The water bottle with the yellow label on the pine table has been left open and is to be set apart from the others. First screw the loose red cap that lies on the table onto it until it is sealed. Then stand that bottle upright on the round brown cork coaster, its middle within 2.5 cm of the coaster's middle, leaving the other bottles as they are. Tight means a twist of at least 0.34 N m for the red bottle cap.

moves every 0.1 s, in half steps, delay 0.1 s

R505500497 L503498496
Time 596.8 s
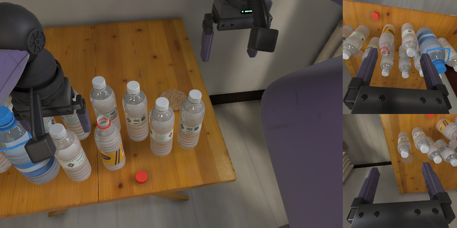C553 R528573334500600500401500483068e568542297 L461594310500600500401500483068e450561257

R505504497e496514511 L502502498e498510510
R503516496e502530521 L502514498e493536515
R502530498e507546528 L502528498e490558519
R504542499e509556530 L502540500e490568519
R504552499e511560530 L502550498e490572519
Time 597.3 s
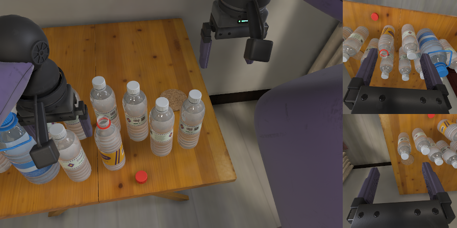C553 R528578335500600500401500483068e570547300 L461599311500600500401500483068e448568259

R505548497e507558526 L505548497e493566517
R503544494e502556523 L503544496e495560515
R503542494e498556520 L503540496e497556516
R505542497498500500500e498556520 L502540498e497552514
R504538499e497552518 L502536498e500542512
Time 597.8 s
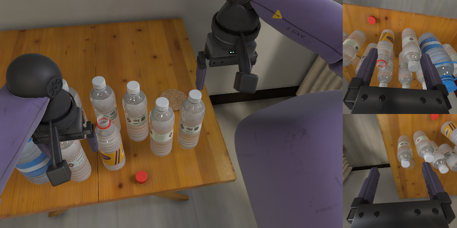C553 R528591335500600500401500483068e573562306 L461612311500600500401500483068e446587262

R503536496e497548516 L502534498e500536508
R503534494e497548516 L503534496e500536508
R503534496e497550516 L503534496e499536508
R503536496e497550516 L503534496e499534506
R503534496e497552518 L503532496e499534506
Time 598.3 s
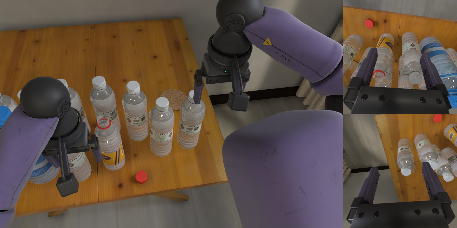C553 R528602335500600499401500483068e574575311 L461623311500600500401500483068e445598262

R505526497e493548515 L503524496e500530508
R505514495502500500500e490538508 L505512497e502522509
hold
hold
hold
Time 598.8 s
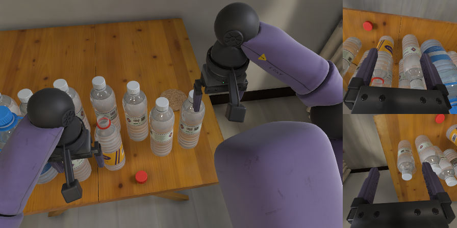C553 R529606334500600500401500483068e574584313 L462627310500600500401500483068e445605263

hold
hold
R488506486492506511500 L508504501500498500486
R471512470479512525500e509506506 L517510505500496500500
R453512446460524537500e521508508 L525516509500494500500
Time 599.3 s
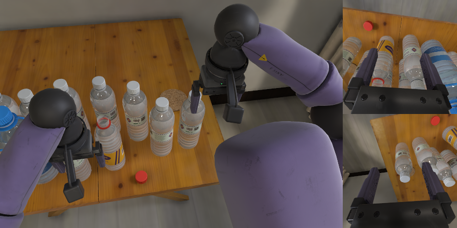C553 R526607332494600495401494486068e574585314 L463628311500600500402500482062e445605263

R441506424441538546500e529524520 L531520510500492500500
R442492416425546543500e529542530 L538524513500490500500
R450476417416550535500 L543530518500488500500
R461460426410550524500 L545534521502486500500
R471450438406546515500 L545536519502486500500
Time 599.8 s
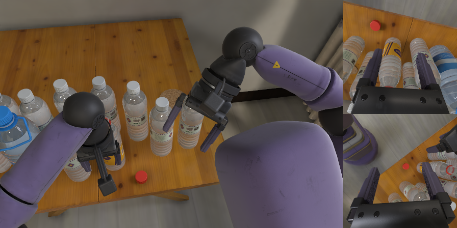C553 R511605312451572451414468539068e583591319 L472635315500600500404500473054e447604268

R478446453403544506500 L544540516500486500500
R485446471403540498500 L542544516500486498500
R488448486402538492500e529532507 L540546516502486498500
R491452496403536488500e530524504 L536546515502488500500
R494460509401532484500e528526503 L530548512500488500500
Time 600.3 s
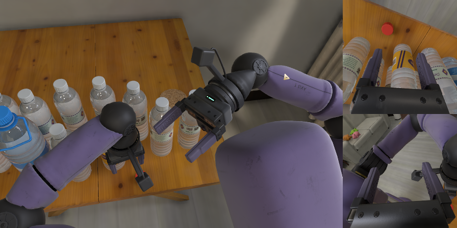C553 R505591304426517435440527575068e591601322 L483648321499600500408499460054e449605275

R498468520400528479500e528524501 L525550509500488498500
R498480530401526475500 L519546508500490498500
R500492535403524474500 L515536505502492500500
R501506539403524474500 L512528502502494500500
R503518539404522472500 L510518502
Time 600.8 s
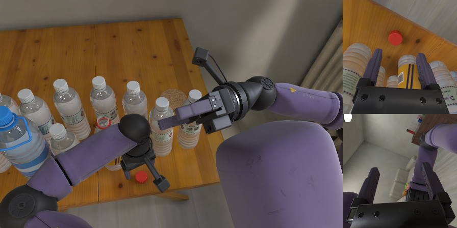C553 R504585312410483459470592527068e600606322 L489660323500600500412500452054e451609281

R505532538404520470500 L506508499500498500500
R508544536404518470500 L502502498
R511558530406518468500
R512570523407518466500
R516578513407518464500
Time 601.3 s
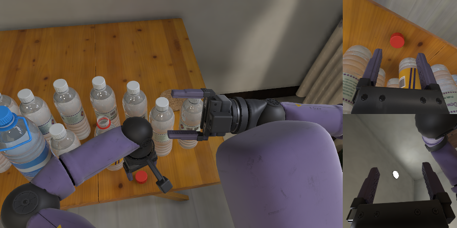C553 R506598322401489493496581442068e607609319 L489662324500600500413500451054e451610282

R522586502407518462500
R528590491412518461500
R530586483420516463500e513474484
R524566480440512473500e506480489
R514542482463508481500
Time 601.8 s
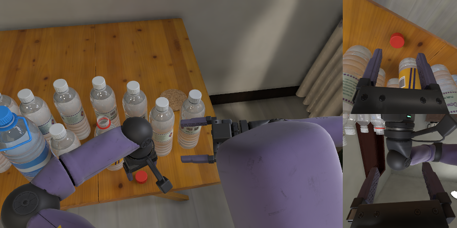C553 R513621322403524504498512401068e614605315 L489662323500600500413500451054e451610282

R507520487482504488500
hold
hold
hold
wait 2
R498500491 L503498496
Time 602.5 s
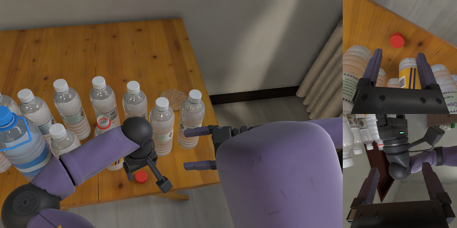C553 R514625320405531504496500400068e614602313 L489662324500600500413500451054e451610282

L503496496
hold
hold
L500508500
L499518506
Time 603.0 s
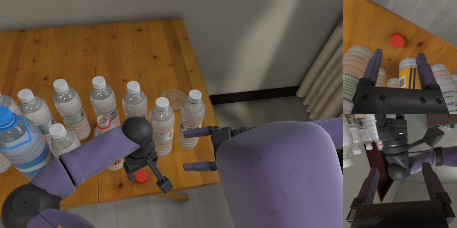C553 R514625319405531504496500400068e614603314 L490662323500600500413500451054e451610282

L496532511
L495546513
L495550513e507516516
L496548509e509514516
L499542504
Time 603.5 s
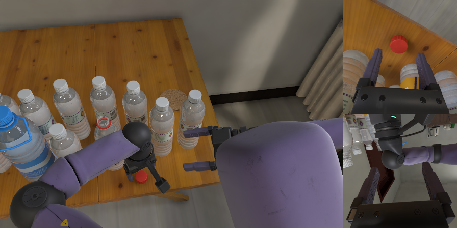C553 R514625320405531504496500400068e614603314 L488672327500600500413500450054e453613285

L502536500
L500526498
L500516498
hold
hold
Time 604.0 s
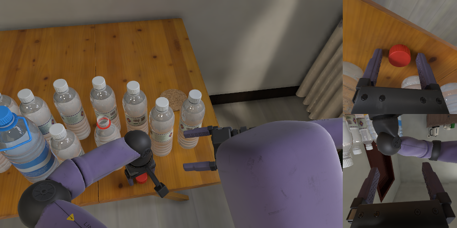C553 R514625320405531504496500400068e614603314 L488681328500600500413500451054e453617287

L501498496
hold
L500498498500500500473
hold
hold
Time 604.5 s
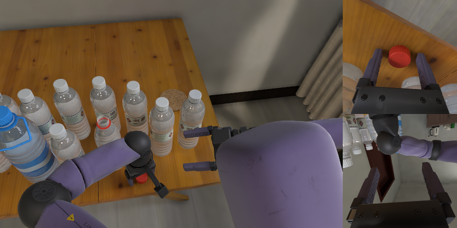C553 R514625320405531504496500400068e614603314 L488681328500600500413500451054e453617286

hold
hold
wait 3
L502498498500500500490
L502488498
L500472498500498500500
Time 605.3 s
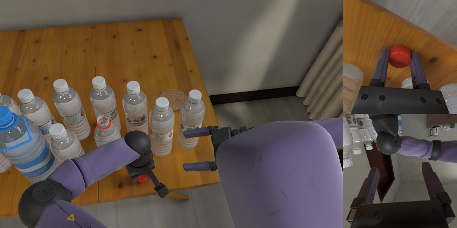C553 R514625320405531504496500400068e614603314 L488681328500600500413500451032e453617287

L498444500500484500500
R499502496 L496420501500466500500
R489510496500504500500 L493404503500448500500
R476520500500508500500 L491396504500434502500e505456495
R458536508500516500500 L491392504500428502500e511452498
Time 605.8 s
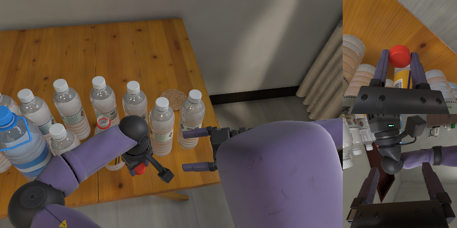C553 R513626319405531505495500400068e613606315 L487664328500600500428500431032e452611284

R441548513500522500500 L491390504500430500500e514454501
R430550517500528502500 L491390504500444500500e518456503
R427552521502530502500 L491390506500458500500e523456506
R430550526502530500500 L479398512500464500500e526460511
R433544530500530500500 L463414522500466500500
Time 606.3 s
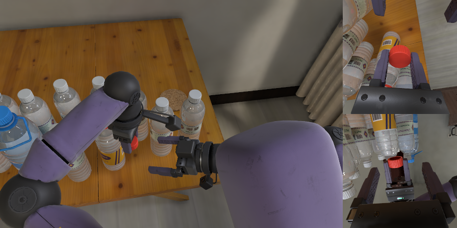C553 R496639324408531524474500403068e594628324 L484634330500600500476500403032e456598283

R437540531500528500500 L447448533500464502500
R443536532500526500500 L438482537500464502500
R459526525500520500500 L449498531502472502500
R475514514502512500500 L468502518502482502500
R491506504502506500500 L487500506
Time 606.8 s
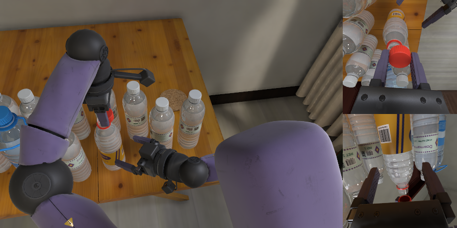C553 R479650333417531546452499412068e573640322 L470622339501600500507499400032e461594286

hold
R502498498
L502500498500498500500
hold
hold
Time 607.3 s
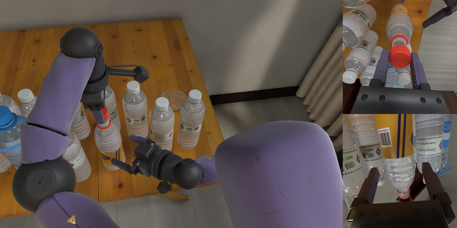C553 R477651334418530548449500414068e571641321 L468622340500600500511500401032e461594287

hold
hold
R504498499 L505498497
R506496501
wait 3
R498500500 L503498496500494500500
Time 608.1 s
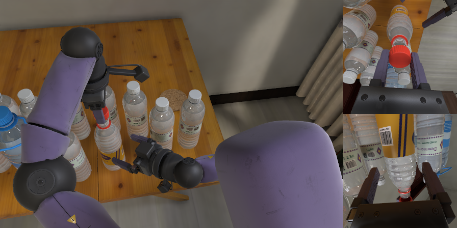C553 R478650334418530548450500414068e571641321 L468622340500600500511500401032e461594287

R491500504 L503498496500486500500
R482500509 L505500497500476502500
R475498512 L505500497500466502500
R473498515 L503498496502460500500
R472498517 L503498496502458500500
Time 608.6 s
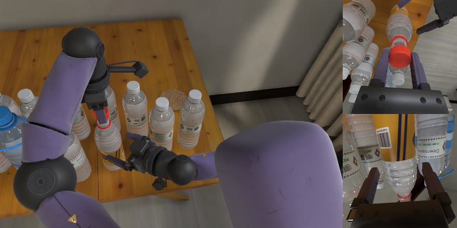C553 R473651337418531548449499414068e568640320 L468623340499600499529500404032e461594287

R473496515 L505498497500460500500
R475496514e472484495 L505498497500462500500e507494503
R484498509 L503500496500472500500
R491498504 L503500496500482500500
hold
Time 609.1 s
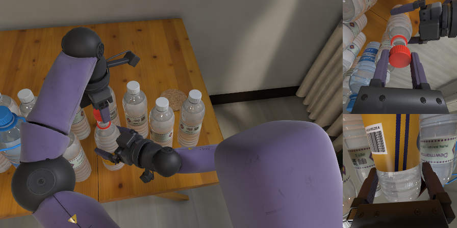C553 R466651341418531548449500414068e561637319 L468623340500600500561500421032e461593287

hold
hold
R502498498500500500489
hold
hold
hold
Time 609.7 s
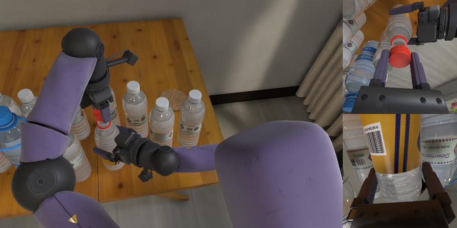C553 R465651342418531548450500414066e560637319 L468623340500600500564500423032e461593287

hold
R503498496500500500492
hold
hold
R503498496500500500504
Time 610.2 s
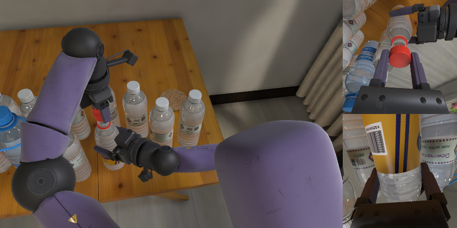C553 R465651342418531548449500414061e560637319 L468623340500600500564500423032e461593287

hold
hold
hold
hold
hold
L503502496
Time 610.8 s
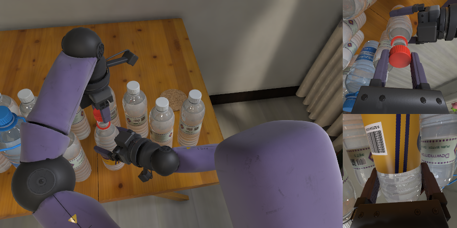C553 R465651342418531548449500414061e560637319 L468623340500600500564500423032e461593287

L501506496
L501508496
L503508496
L503506496
hold
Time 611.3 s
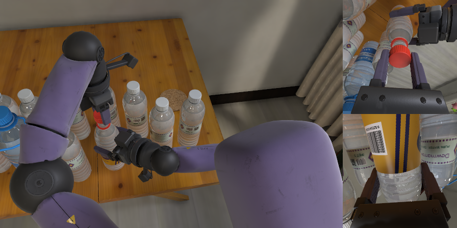C553 R465651342418531548449500414061e560637319 L468625340500600500564500423032e461594286

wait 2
L503500496
L503504496
L503506496
L503508496
L502508498
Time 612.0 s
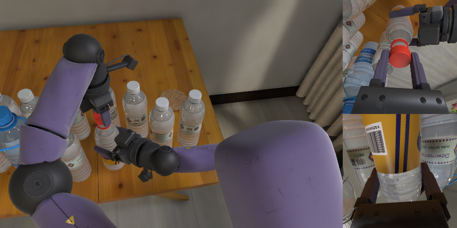C553 R465651342418531548449500414061e560637319 L468626340500600500564500423032e460594286

L502508498
L505508497
L503508496
L503506496
L503508496
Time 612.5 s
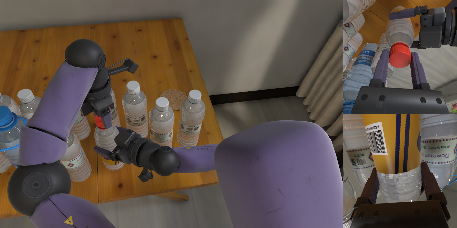C553 R465651342418531548449500414061e560637319 L468628340500600500564500423032e459595286

hold
R502498498 L502498498
hold
hold
hold
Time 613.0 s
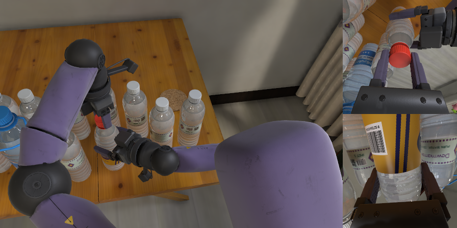C553 R465651342418531548449500414061e560637319 L468629340500600500564500423032e459596286

hold
hold
L503500496500510500500
L503500494500530500500
L503502496500556500500
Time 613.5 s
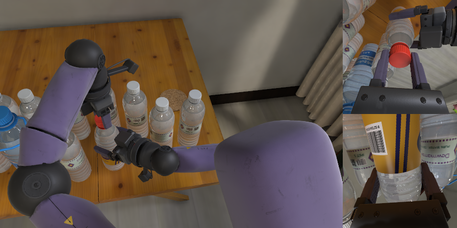C553 R465651342418531548449500414061e560637319 L468629340500600500561500421032e459596286

L503502496500584500500
L503500496500600500500
L503500496500604500500
L503500496500604500500
L503500496500604500500
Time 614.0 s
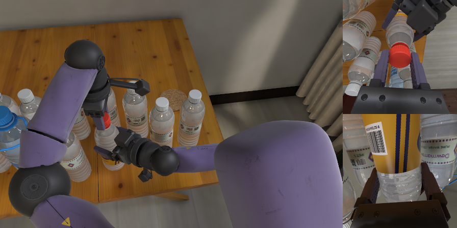C553 R465651342418531548449500414061e560637319 L468629340500600500487500401032e458598287

L502502498500604500500
L504500499500604500500
L505500497500606500500
L505500497500606500500
L502500498500604500500
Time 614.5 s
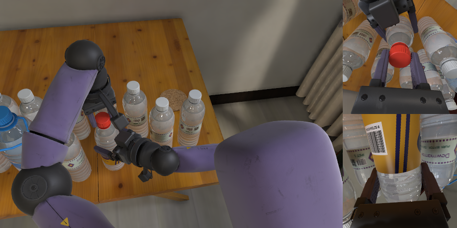C553 R465651342418531548449500414061e560637319 L468629340500600500409500458032e458600288

L502500498500604500500
L505502497500604500500
L505500497500604500500
L504500499500606500500
L504500499500606500500
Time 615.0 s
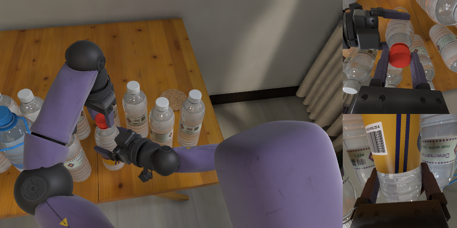C553 R465651342418531548449500414061e560637319 L468629340499600500416500555032e458602288

L505500497500604500500
L505500497500604500500
L505502497500606500500
L505500497500606500500
L503500496498604500500
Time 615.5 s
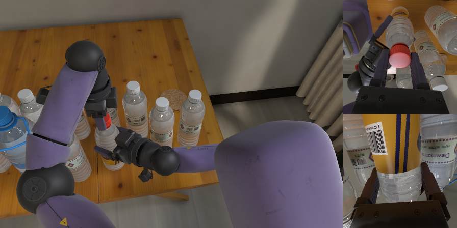C553 R465651342418531548449500414061e560637319 L468629340499600500502500600032e458604289

L503500496498604500500
L505500497500606500500
L505500497500606500500
L503500496498594500500
L503500496498574500500
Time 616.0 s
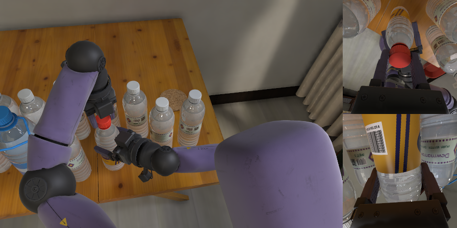C553 R465651342418531548449500414061e560637319 L468629340499600500586500551032e458605290

L503500496500548500500
L505500497500522500500
hold
L503500496
hold
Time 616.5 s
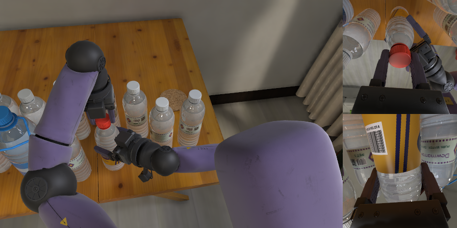C553 R465651342418531548449500414061e560637319 L468629340500600500599500514032e458606290

R502498498500500500490 L503500496500498500511
hold
L505500497500500500500
hold
L503498496500490500500e504490501
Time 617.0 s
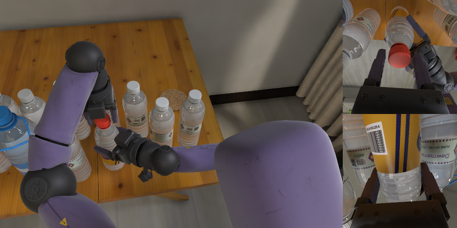C553 R465651342418531548449500414060e560637319 L468629340500600500599500515043e458606290

L503498496500470500500e503484496
L503496496500448500500e505478497
L503496496500424500500e507470495
L503498496502406500500e505476495
L503498496502402500500
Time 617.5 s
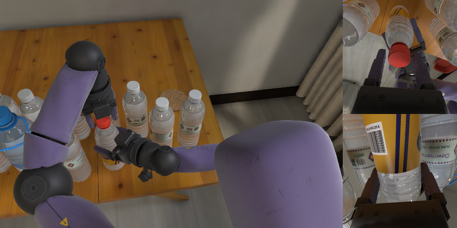C553 R465651342418531548449500414060e560637319 L468629340500600499586500552043e458601288

L503500496500402500500
L503500496500404500500e505496505
L503498496500404500500
L503498496500402500500
L503500496500402500500
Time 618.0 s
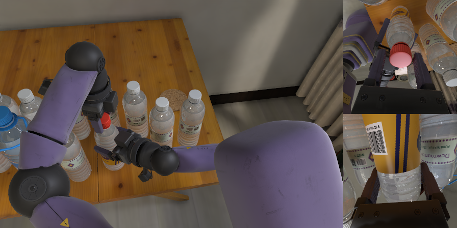C553 R465651342418531548449500414060e560637319 L468629340500600500509500600043e458599286

L503500496500402500500e505496505
L502498498500402500500
L504498499500402500500
L505498497500402500500e507494505
L503498496500402500500
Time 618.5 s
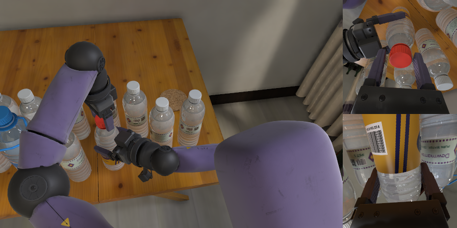C553 R465651342418531548449500414060e560637319 L468629340500600500424500565043e458598286

L503498496500412500500
L503500496500432500500
L503498496500456500500
L503498496500480500500
hold
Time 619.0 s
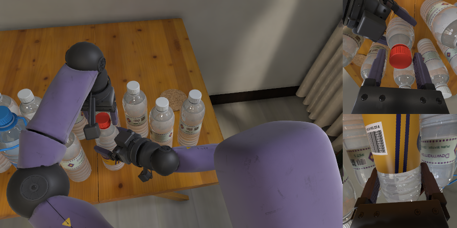C553 R465651342418531548449500414060e560637319 L468629340500600500400500498043e458597286

hold
L502498498500502500483
hold
hold
hold
hold
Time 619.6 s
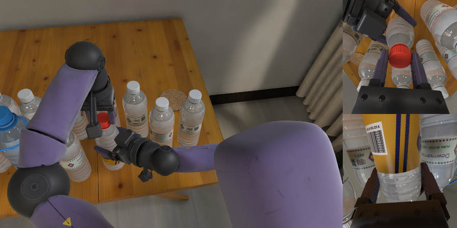C553 R465651342418531548449500414060e560637319 L468629340500600500400500497032e459597286

L503500496
hold
L505502497500500500490
hold
hold
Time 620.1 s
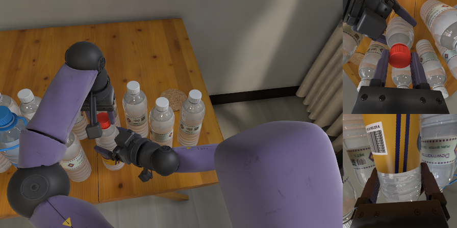C553 R465651342418531548449500414060e560637319 L468629340500600500400500497032e459597286

L503502496500502500500
L503502496500520500500
L503502496500544500500
L503500496500572500500
L505500497500596500500
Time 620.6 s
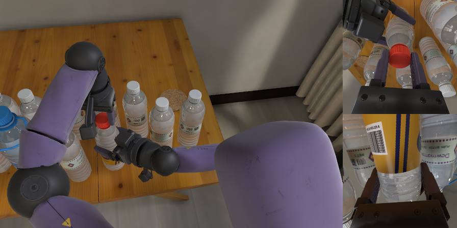C553 R465651342418531548449500414060e560637319 L468629340500600500401500513032e458597286

L505502497500606500500
L505502497500608500500
L505500497500608500500
L505500497500608500500
L503500496500608500500
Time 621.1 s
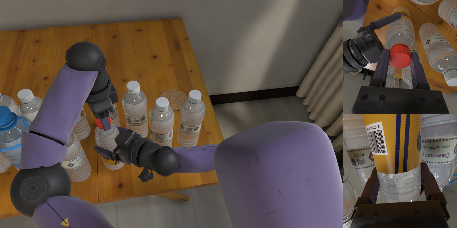C553 R465651342418530548449500414060e560637319 L468629340499600500455500590032e458600287

L503500496500608498500
L505500497500608498500
L505500497500606500500
L505502497500590500500
L503502494500572500500
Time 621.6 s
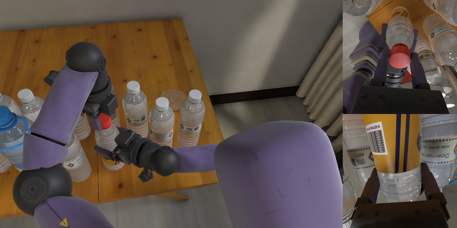C553 R465651342418530548449500414060e560637319 L468630340499600500553500585032e458602288

L503500494498560498500
L503500496498552498500
L505502497500544500500
L505502495500536500500
L503500494500524500500
